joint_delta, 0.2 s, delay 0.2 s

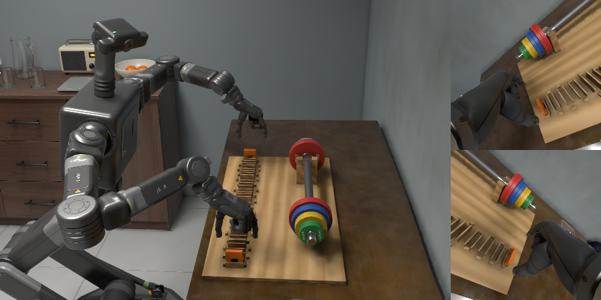R joints 78 76 -66 124 60 -70 51, 473 -309 119, 1 1 -100, 100 1 1, 55, tips 15 -1 124, 14 94 125, 6 43 74, -10 41 66, -22 40 59. L joints 96 81 -86 124 63 -65 50, 465 339 123, 1 -1 -100, -100 -2 0, 55, tips 15 1 125, 15 -94 126, 6 -44 74, -10 -40 65, -21 -39 59. Torso joints 191. Base. Camera 615 -1563 951, -12 90 -42, 99 11 -3

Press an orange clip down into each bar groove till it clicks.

R471517487523469521521501t500500500i500500500m500500500r500500500l500500500 L473515487525463518520501i500500500m500500500r500500500l500500499
